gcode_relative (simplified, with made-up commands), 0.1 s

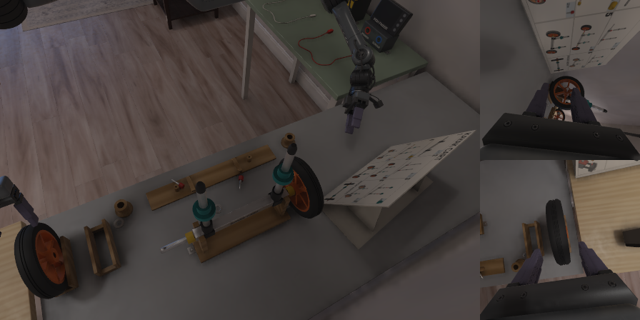R 410 -773 218, 41 -2 -91, -4 -100 1, 70. L 515 253 117, 67 -69 -27, 24 -14 96, 44. Base. Camera 853 -444 885, -45 30 -84, 49 87 4

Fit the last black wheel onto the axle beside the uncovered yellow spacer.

T1 G91 G1 X4.0 Y0.3 Z-8.2
